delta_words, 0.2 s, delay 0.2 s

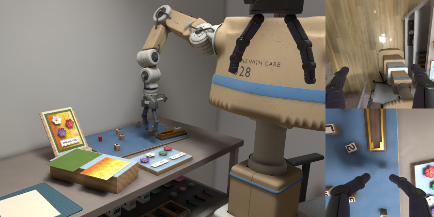R -47 440 1367, 0 100 0, 54 -1 -84, 39, tips 0 -28 146, 0 28 147. L 190 74 580, 0 100 0, -68 0 73, 126, tips 0 75 146, 0 -74 147. Base. Camera 511, 1 25 97, 100 -2 0

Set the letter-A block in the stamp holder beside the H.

R left 94 down 2 near 79 cw 3 open 1t500500500i500500500 L right 1 tipaway 0 B500500500
